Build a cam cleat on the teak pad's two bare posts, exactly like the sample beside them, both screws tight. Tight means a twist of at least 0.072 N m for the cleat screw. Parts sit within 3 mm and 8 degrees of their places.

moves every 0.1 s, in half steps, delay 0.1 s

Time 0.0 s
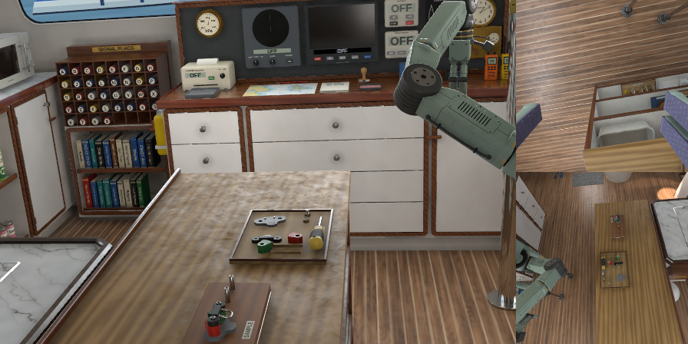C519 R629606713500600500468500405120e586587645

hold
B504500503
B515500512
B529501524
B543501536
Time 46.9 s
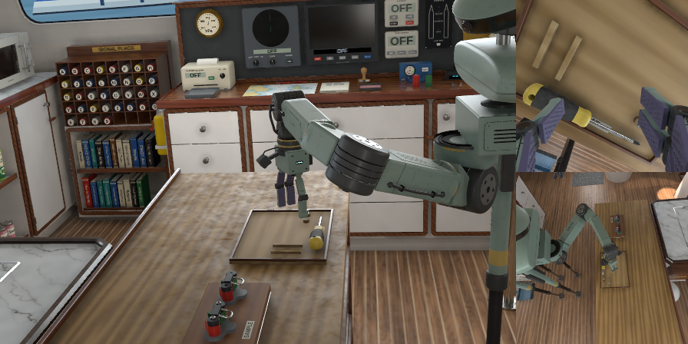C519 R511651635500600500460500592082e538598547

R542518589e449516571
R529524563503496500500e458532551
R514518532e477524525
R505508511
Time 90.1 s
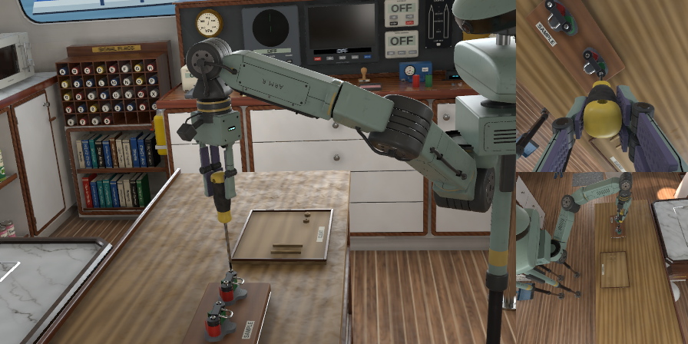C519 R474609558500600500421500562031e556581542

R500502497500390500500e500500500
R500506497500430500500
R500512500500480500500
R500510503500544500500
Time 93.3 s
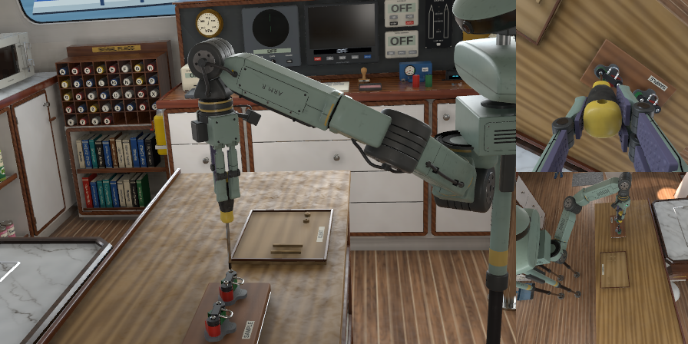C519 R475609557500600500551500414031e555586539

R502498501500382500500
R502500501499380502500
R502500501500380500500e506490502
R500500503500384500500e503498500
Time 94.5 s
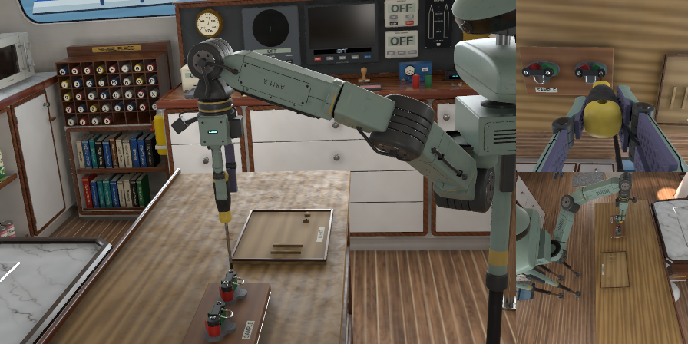C519 R475609558500600500504500600031e557581541

R497500500500380500500e497500500
R498498499500380500500e496500502
R498500499500382500500e497500500
R500500497500380500500e499500502
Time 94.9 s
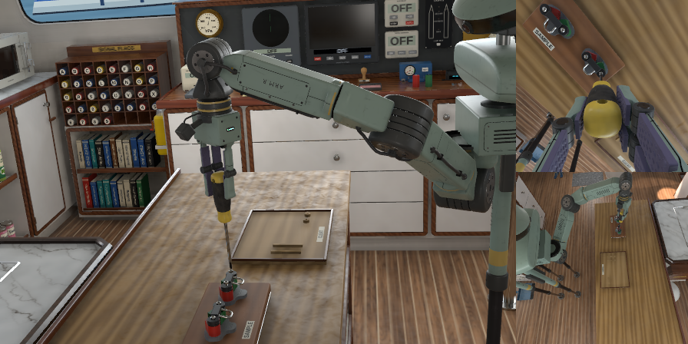C519 R474609558500600500427500568031e557581542

R498500499500388500500e499500502
R498506499498428499500
R500512500498474499500
R500510500
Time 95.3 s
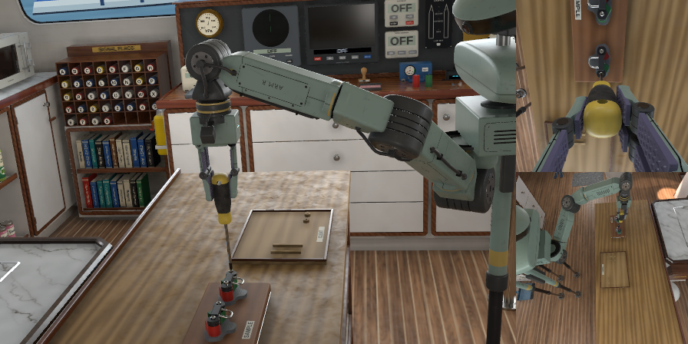C519 R474610558501600500401501511031e556581542

hold
hold
R500506500500548500500
R502506501500596500500
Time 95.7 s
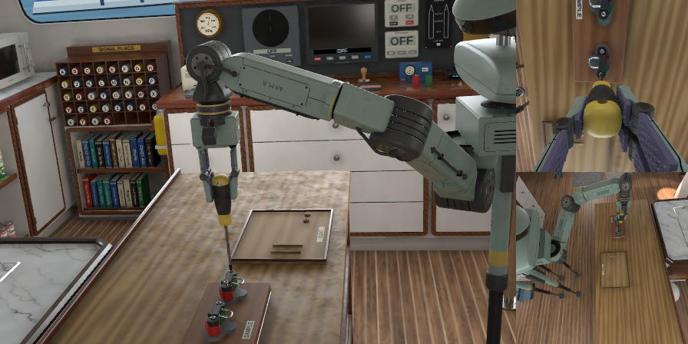C519 R474610558500600500401500513031e557581542

R502506501501618498500
R502506501501622498500
R502506501501620498500
R503506500501622498500
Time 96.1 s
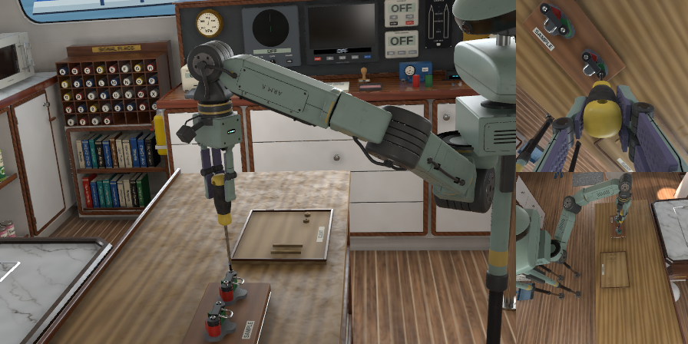C519 R475610558500600499443500582031e555585540

R501506498502620497500
R501506498502620497500
R501506498500620497500
R503506500501620498500e499508494
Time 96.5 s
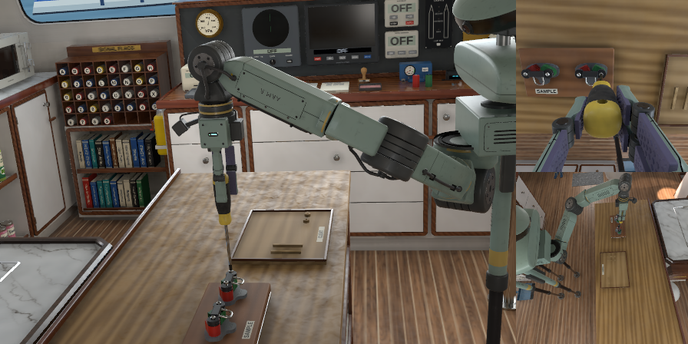C519 R475610558500600500524500597031e553589538

R502506497501620498500e502500497
R502506497500622497500e504500498
R500506497500622497500e500502500
R500506497500620497500e500502500
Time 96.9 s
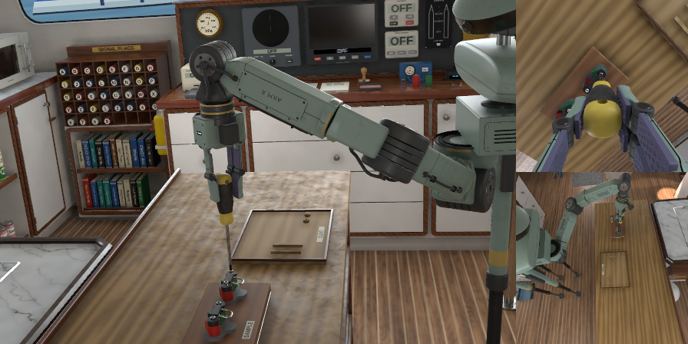C519 R475610558499600500590501545031e553590537

R500506497500618497500e500502500
R500506497500620497500e500502500
R498506496500620497500e500502500
R498506496498624499500e500502500
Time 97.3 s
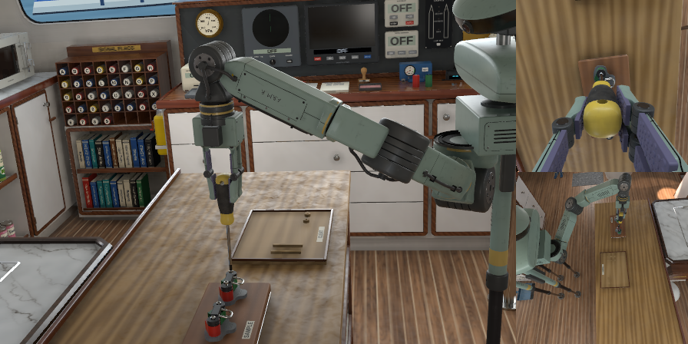C519 R475610557500600500593500463031e553590537

R498506496498620499500e500502500
R497506498498620499500e499502502
R497506498498620499500e497502500
R496504499498612499500e499500502
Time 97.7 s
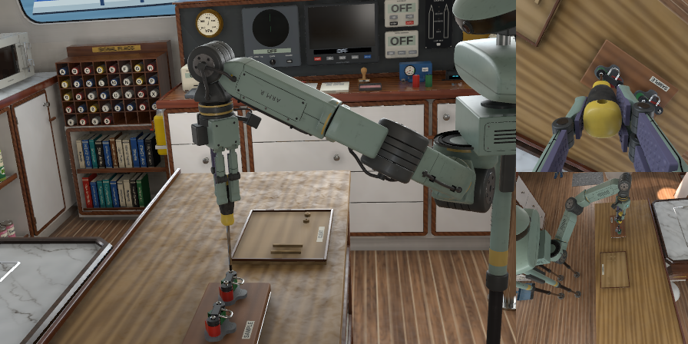C519 R475610557500600500533500406031e553590537

R498498499500576500500
R498492499500522500500e504488505
R501490498499460502500
R502494501497410500500
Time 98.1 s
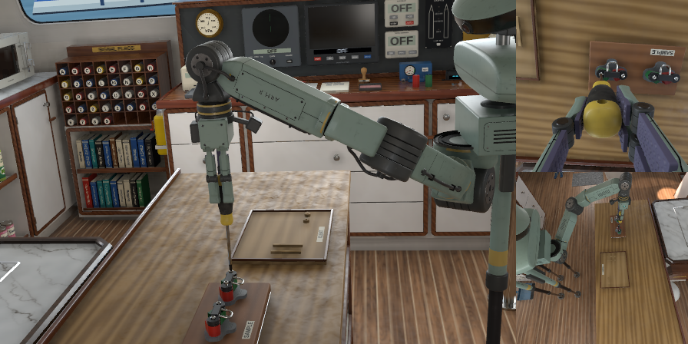C519 R474610557500600500495500400031e553590538

R504500501497386500500
R502500501500382500500
R502498501502380501500
R502498501502382501500e516474509
